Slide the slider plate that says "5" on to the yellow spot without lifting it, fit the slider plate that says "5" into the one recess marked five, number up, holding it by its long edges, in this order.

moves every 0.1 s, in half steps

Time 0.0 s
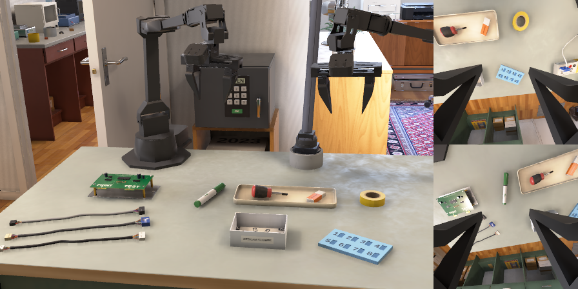C519 R495588580499600501595501468066 L569590547502600500594499467066

R500488500497500497500 L502486499498500505460
R502494490495500498500 L498490496493506510460
R504504476493498499500 L491498491486512517460
R509524452493496499500 L484512483479522525462
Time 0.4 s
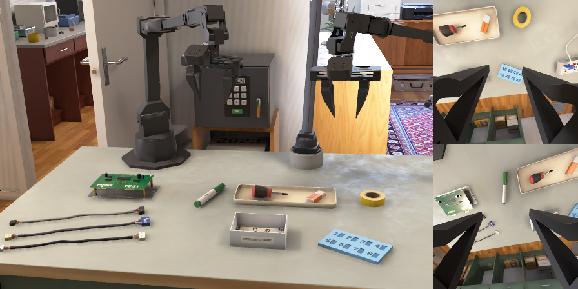C519 R495588579499600501595501468066 L568591547500600499594499465046

R510546427491494500500 L477524480474528530500
R511560409491494500500 L469538477470532531500
R513568399491494500500 L465546472470532529500
R514572397491494500500 L466548469470532529500
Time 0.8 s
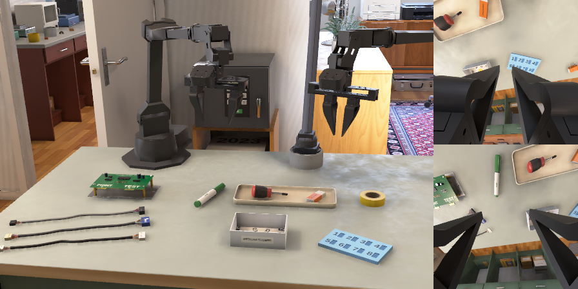C519 R497598567499600499596501472066 L564600543486598487586505450017

R514576397489494501500 L467544467470532531500
R514576397489492501500 L468552464470532529500
R517576398489492501500 L470562463471530529500
R517574398489492501500 L470568463470530527500
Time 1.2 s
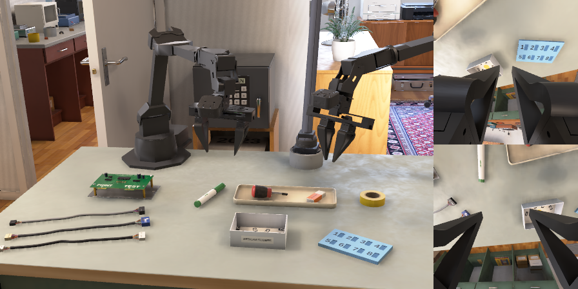C519 R500615550497600496597502476066 L558615537469592476573507432017

R514572401489494501500 L466566465471532529500
R513568404491494500500 L459564464471532529500
R512562406492494502500 L452570458470532527500
R511550414 L448568454473528523500
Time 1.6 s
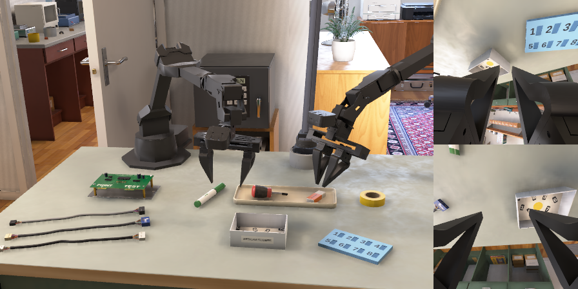C519 R502628536496600493598502480066 L551627532452582469559504420017

R510538425 L447556452477524522500
R508524441493498499500 L453538456482518519500
R509514456 L463526462487512515500
R507504468 L474514472492508510500
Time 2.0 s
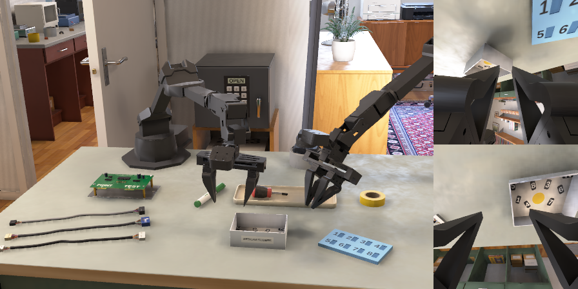C519 R503635528496600492598502481066 L545635525443575467550501414017

R504498476 L480504481495506509500
L483492486
R500486487
R499482489496500500500
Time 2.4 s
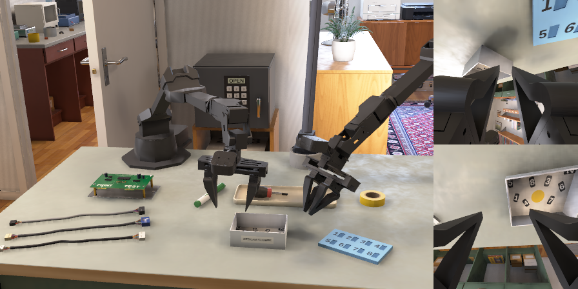C519 R504637526496600492598502481066 L544637524441574468548501412017

hold
hold
hold
R493480503497496495500 L475494498497500508500
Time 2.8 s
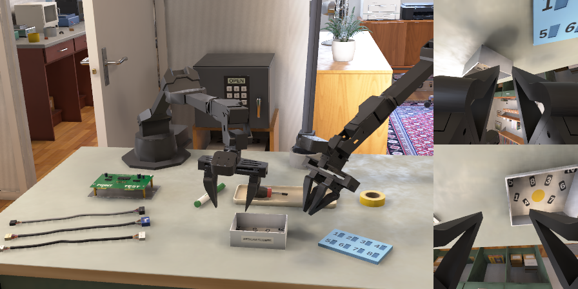C519 R504637526496600492598503481066 L544637524441574468548501412017

R485482511499492489500 L461506502
R478492519502490486500 L452518505496502511500
R473490519500490487500 L449522508
R478494514499494489500 L452516505495504509500
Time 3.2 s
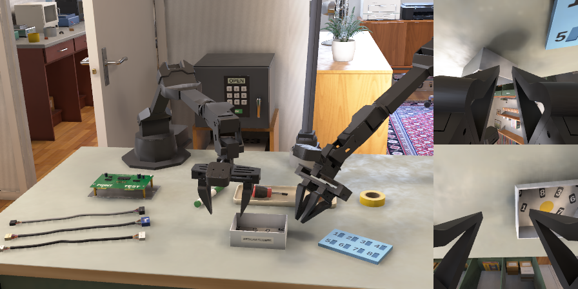C519 R500643530500600498599500487066 L539643525440573468549502413017

R487498510 L458510500495502509500
R498492505 L467500495
R503484501 L473494495
R503474497 L476488496
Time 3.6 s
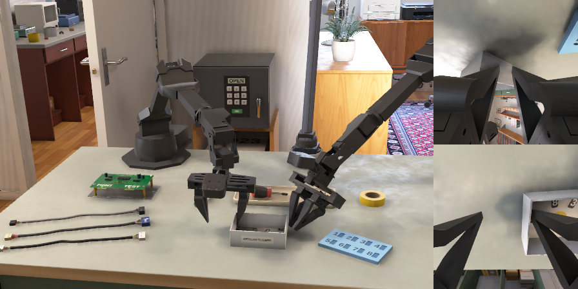C519 R499648532501600500599499488066 L536646525439572467549502413017

R504468494
R506462493 L481482498
hold
hold
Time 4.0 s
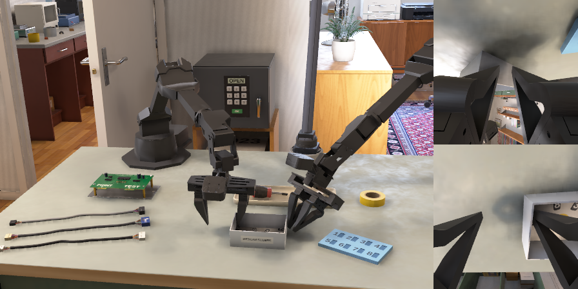C519 R499650532501600500599499488066 L535647524439572467549501413017

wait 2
R508458494
R509460496489498496500
R511462495
R511464495
R509466496
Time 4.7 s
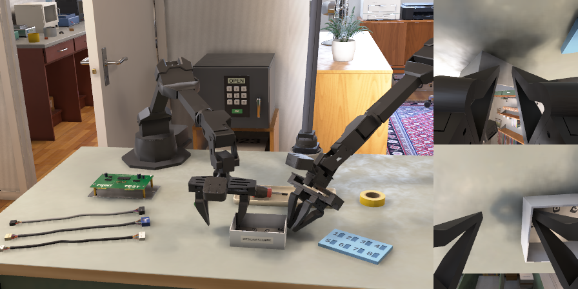C519 R499650533501600499599499488066 L535647524439572467549501413017

R505470497
R503468497492500497500
R505468496
R509478491495500498500
